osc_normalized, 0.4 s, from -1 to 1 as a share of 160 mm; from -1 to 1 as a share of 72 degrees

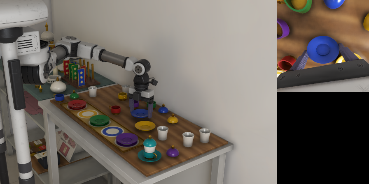R 716 -63 799, -1 0 -100, 34 -94 0, 90. Base. Camera -272 -1380 1555, 55 75 -37, 81 -59 1

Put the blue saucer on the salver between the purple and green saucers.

[-0.327, -0.077, 0.236, 0.000, 0.000, 0.000, -0.53, 0.000, 0.000, 0.000]
